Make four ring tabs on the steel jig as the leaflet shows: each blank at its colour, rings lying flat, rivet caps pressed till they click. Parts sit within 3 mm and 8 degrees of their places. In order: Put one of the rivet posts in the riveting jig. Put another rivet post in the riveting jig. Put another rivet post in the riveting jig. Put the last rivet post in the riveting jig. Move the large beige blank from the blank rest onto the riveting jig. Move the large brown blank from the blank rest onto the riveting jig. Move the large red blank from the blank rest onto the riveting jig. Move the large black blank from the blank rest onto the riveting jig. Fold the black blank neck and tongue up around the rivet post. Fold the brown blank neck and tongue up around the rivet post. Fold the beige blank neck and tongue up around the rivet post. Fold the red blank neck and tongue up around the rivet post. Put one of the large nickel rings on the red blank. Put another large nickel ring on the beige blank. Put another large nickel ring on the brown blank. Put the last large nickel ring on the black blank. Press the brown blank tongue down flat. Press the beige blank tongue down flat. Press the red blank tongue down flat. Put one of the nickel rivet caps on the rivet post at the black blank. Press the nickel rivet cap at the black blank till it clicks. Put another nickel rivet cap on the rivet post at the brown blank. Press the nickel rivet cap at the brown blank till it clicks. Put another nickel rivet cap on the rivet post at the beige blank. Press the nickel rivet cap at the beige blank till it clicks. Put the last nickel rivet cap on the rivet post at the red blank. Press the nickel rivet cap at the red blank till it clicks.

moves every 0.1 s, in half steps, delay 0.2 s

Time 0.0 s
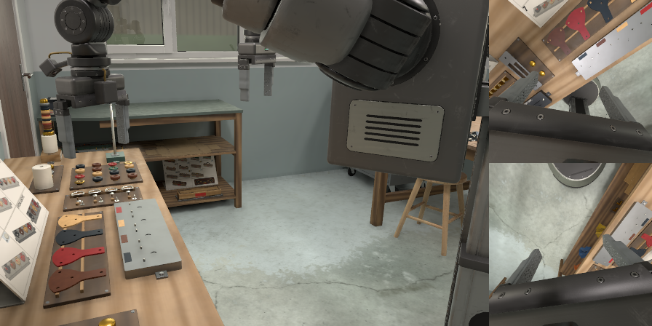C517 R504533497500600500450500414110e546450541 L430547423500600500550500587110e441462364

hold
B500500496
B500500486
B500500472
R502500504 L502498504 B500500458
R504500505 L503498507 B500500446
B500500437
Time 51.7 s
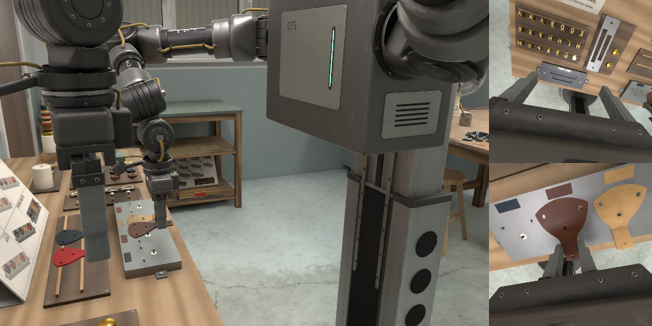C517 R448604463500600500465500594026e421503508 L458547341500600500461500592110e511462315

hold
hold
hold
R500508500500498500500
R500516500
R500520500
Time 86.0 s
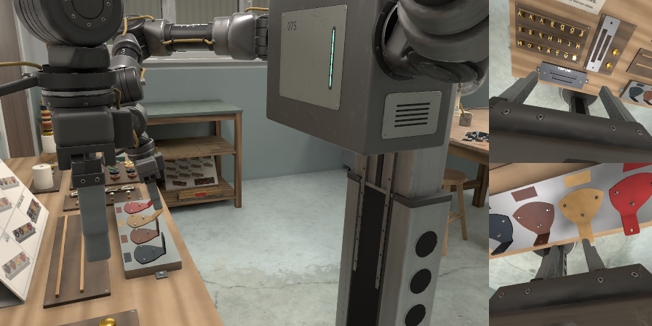C517 R443596476520598507465500594042e423498524 L458547341500600500461500592110e511462315

R494530520
R497540508498500506500
R498536499e498518489
R501528498e498514492
R500516500
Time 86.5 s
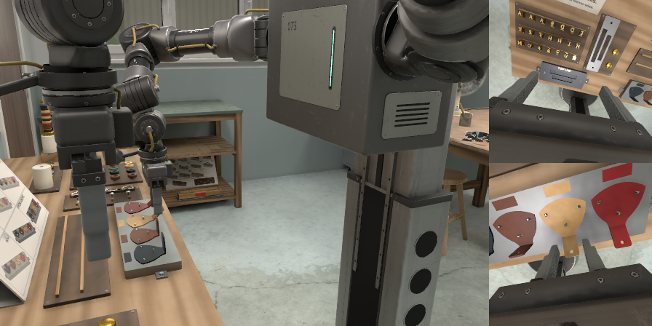C517 R441604484500600500465500594042e425504534 L458547342500600500461500592110e511462315

R502510501
hold
R500500500
hold
R500500500500500500460
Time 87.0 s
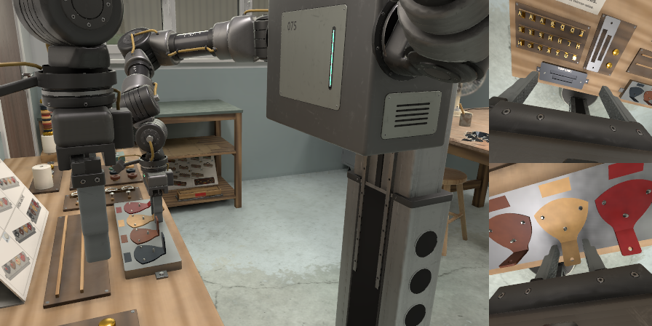C517 R441609484500600500465500594042e425506533 L458547341500600500461500592110e511462315

R500500500500500500460
R500500500500500500462
hold
hold
hold
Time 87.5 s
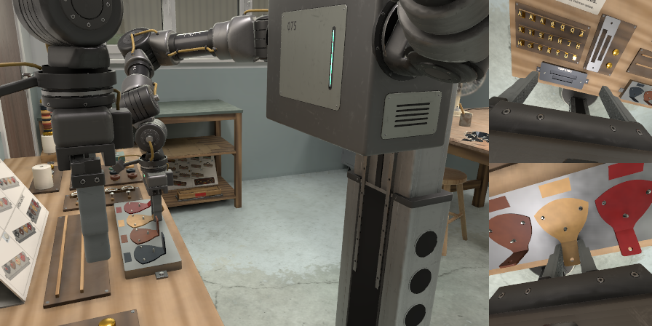C517 R441609484500600500465500594026e425506533 L458547341500600500461500592110e511462315

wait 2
R500498500506500487500
R500496500510500473500
R500496500513500465500
R500496500514500464500
R500496500514500464500
R500496500513500465500
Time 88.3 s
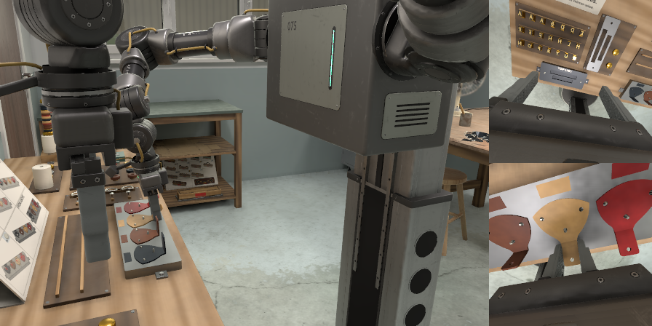C517 R441608484515599506464500593026e424505530 L458547341500600500461500592110e511462315

R500496500514500466500
R500496500514500466500
R498496499513500465500
R498496499513500465500
R500498500513500465500
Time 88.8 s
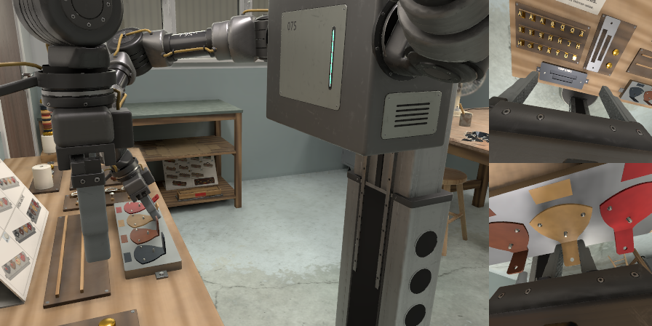C517 R440607484544588517465500594026e422507518 L458547341500600500461500592110e511462315

R500498500513500468500e499516409
R498498499509500479500
hold
hold
hold
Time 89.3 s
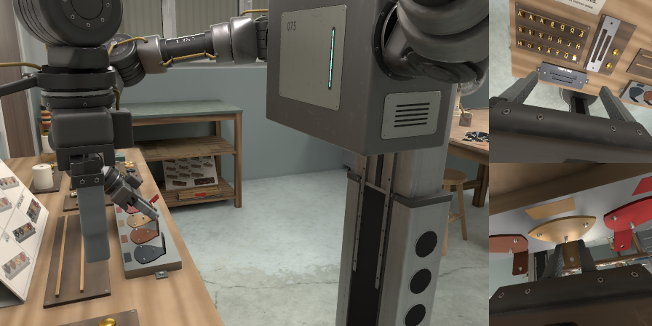C517 R440607483566571525465500594026e421511500 L458547341500600500461500592110e511462315

hold
R500500500500500500516
hold
hold
hold
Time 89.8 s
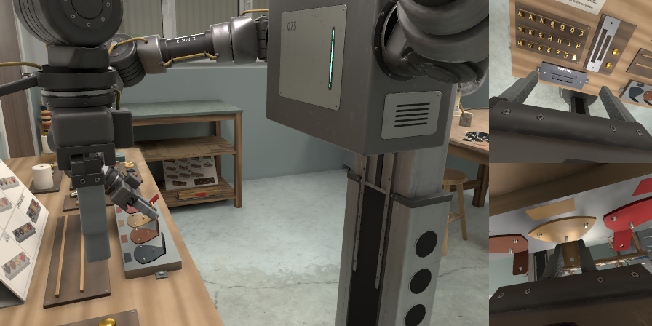C517 R440607484566571525465500594026e421511499 L458547341500600500461500592110e511462315

R500490500497500508500
R500470500493500522500
R500454500487500535500
R500448500484500540500
R497454508485500538500
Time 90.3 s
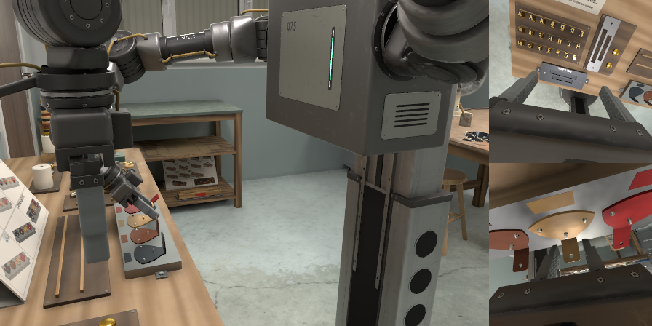C517 R440604484562575524465500594042e421508505 L458547341500600500461500592110e511462315

R492470523487500532500
R486484541489500528500
R481496555487500532500
R480506561487500535500
R480520561486500536500
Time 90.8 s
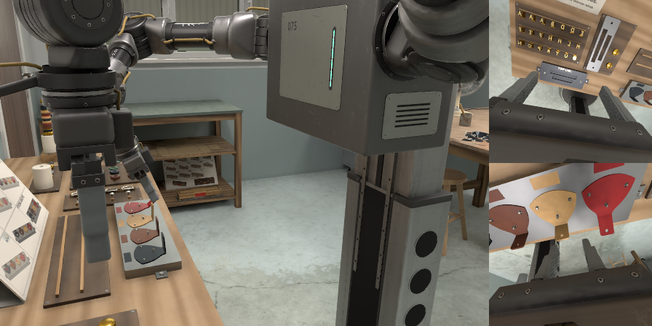C517 R438595488535593514465500593042e423496528 L458547341500600500461500592110e511462315

R481528555487500535500
R485532550487500532500
R487532535491500525500e537532564
R494538520
R498538506
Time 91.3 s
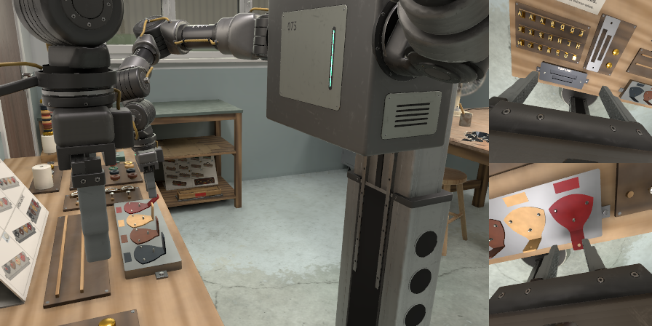C517 R433600502506600502465500594042e433498551 L458547341500600500461500592110e511462315

R500532500
R499522497
R500512500
R502506501
hold
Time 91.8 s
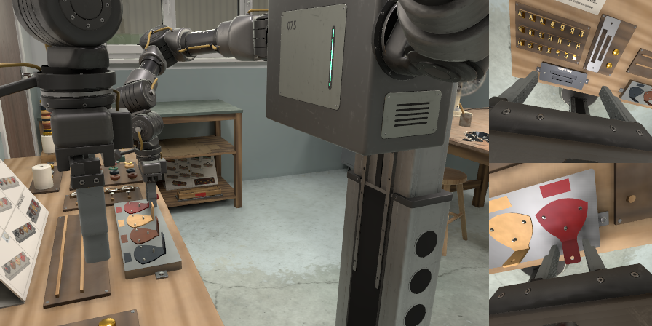C517 R433608504501600501465500594042e435504554 L458547341500600500461500592110e511462315

hold
R499500497500500500460
R499500497500500500460
R500498500500500500460
R502498501499500502468
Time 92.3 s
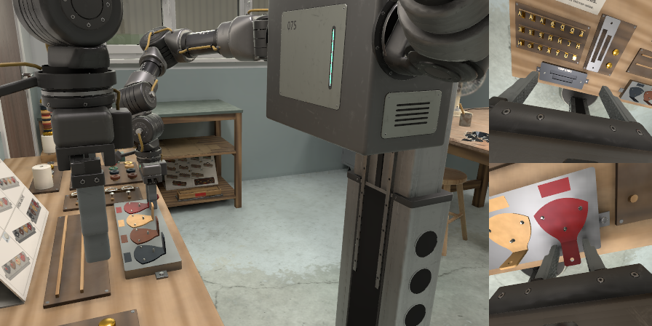C517 R433609504500600501465500594042e435505554 L458547341500600500461500592110e511462315

hold
R500500500
hold
hold
R500500500505500484500
R500498500511500472500
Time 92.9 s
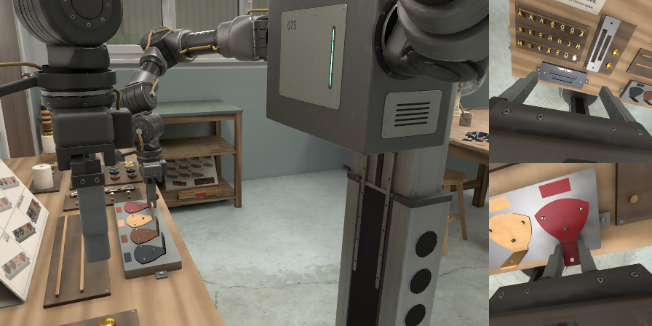C517 R433609504500600500465500594026e435505555 L458547341500600500461500592110e511462315

R500496500513500465500
R500496500514500466500
R500496500514500466500
R500496500513500465500
R500496500514500464500
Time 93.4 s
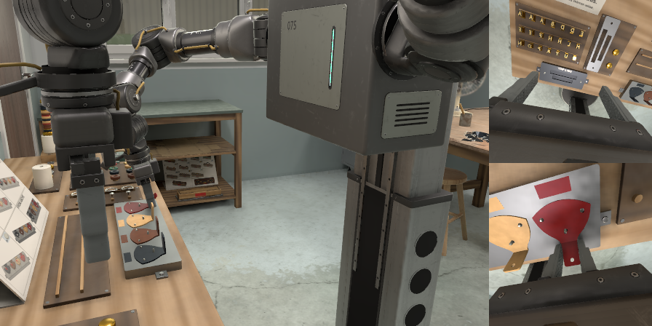C517 R433608504521597508464500593026e430504546 L458547341500600500461500592110e511462315

R500496500514500464500
R500496500514500466500
R500496500514500466500e481514412
R500496500514500466500
R500496500513500468500e487522394
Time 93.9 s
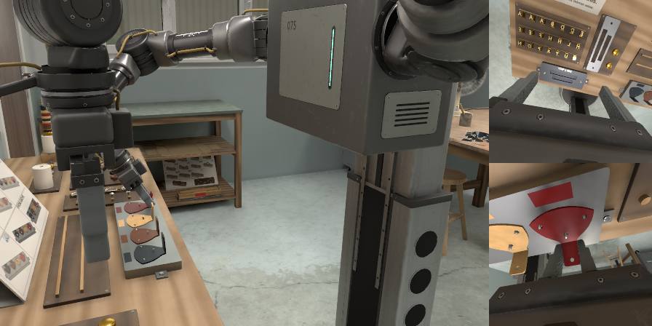C517 R433607504550585519465500594026e424507529 L458547341500600500461500592110e511462315

R498498499509500479500
hold
hold
hold
hold
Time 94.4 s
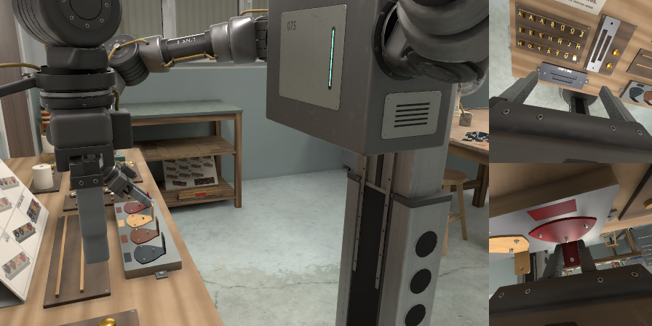C517 R432607504567570525465500594026e422511509 L458547341500600500461500592110e511462315

R500500500500500500516
hold
hold
hold
hold
